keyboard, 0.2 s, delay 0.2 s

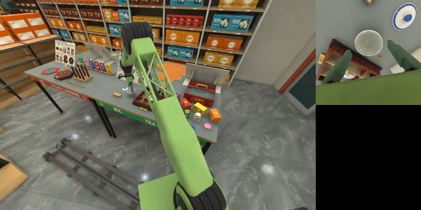R -260 658 932, 0 100 0, -42 0 91, 102. Base. Head -16 43. Camera 745, 0 69 73, 100 0 0

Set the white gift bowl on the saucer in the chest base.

-
